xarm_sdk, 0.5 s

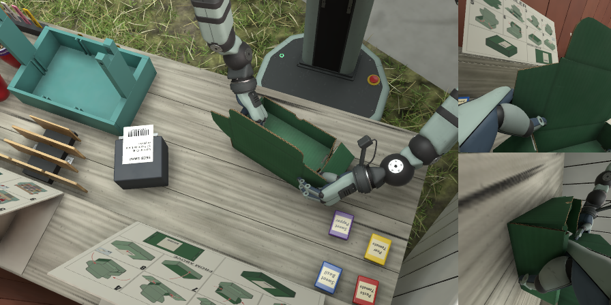R 495 -89 20, 60 -22 -77, 29 96 -5, 12, tips 13 24 106, 19 49 105, 7 49 105, -10 41 52. L 593 92 93, -14 -90 -42, -98 19 -8, 0, tips 13 -34 104, 20 -44 105, 5 -43 104, -8 -37 47. Base. Camera 920 149 1111, -30 -22 -93, -36 93 -10
right.set_servo_cartesian([494.6, -89.1, 19.6, -176.3, 39.5, 165.6])
right.set_gripper_position(127)
right.move_thumb(13.3, 24.4, 105.7)
right.move_index(19.5, 49.5, 105.5)
right.move_middle(7.3, 48.7, 105.0)
right.move_ring(-9.5, 40.9, 52.5)
left.set_servo_cartesian([592.9, 91.6, 92.7, -169.1, -64.8, -110.8])
left.set_gripper_position(0)
left.move_thumb(13.0, -34.1, 104.0)
left.move_index(19.8, -43.6, 104.8)
left.move_middle(4.7, -43.1, 104.4)
left.move_ring(-8.4, -36.6, 47.0)
base.move(0.0, 0.0, 0.0)

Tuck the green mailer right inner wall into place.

right.set_servo_cartesian([496.4, -91.3, 16.4, -177.0, 43.0, 164.2])
right.set_gripper_position(153)
right.move_thumb(14.4, 22.3, 102.7)
right.move_index(18.5, 49.4, 105.5)
right.move_middle(7.3, 48.4, 104.9)
right.move_ring(-9.4, 39.4, 51.2)
left.set_servo_cartesian([593.5, 93.4, 87.7, -170.3, -64.7, -109.6])
left.move_thumb(13.3, -60.7, 89.9)
left.move_index(15.4, -25.5, 95.3)
left.move_middle(4.0, -28.2, 95.4)
left.move_ring(-8.4, -36.7, 47.0)
base.move(0.1, 0.0, 0.0)
